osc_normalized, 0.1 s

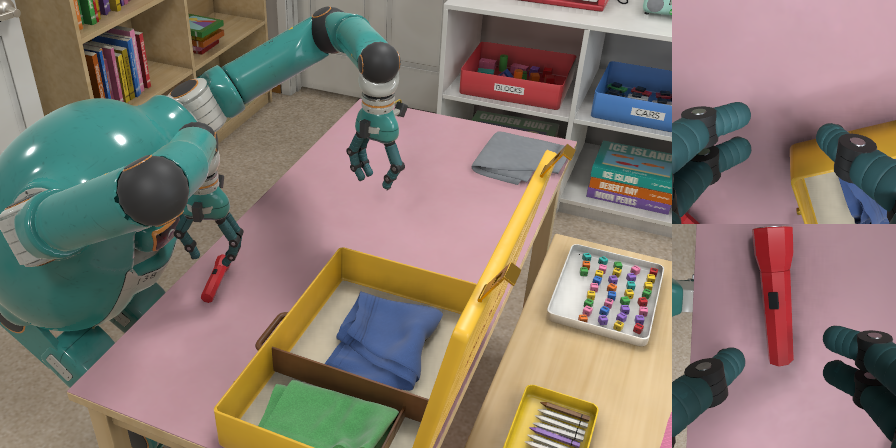R 268 -8 89, 1 -1 -100, 97 24 0, 46, tips 0 -32 146, 12 31 147, -12 31 147. L 503 229 179, -1 0 -100, 94 -34 -1, 39, tips 0 28 146, 12 -28 147, -12 -27 146. Base. Camera 972 -975 978, -34 74 -58, 91 41 -1

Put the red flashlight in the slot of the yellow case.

[-0.010, 0.003, -0.036, 0.000, 0.000, 0.000, 0.27, 0.000, 0.000, 0.000, 0.000, 0.000, 0.000, 0.000, 0.000, 0.000, 0.000, 0.000, 0.000, 0.000, 0.000, 0.000, 0.39, 0.000, 0.000, 0.000, 0.000, 0.000, 0.000, 0.000, 0.000, 0.000, 0.000, 0.000, 0.000]
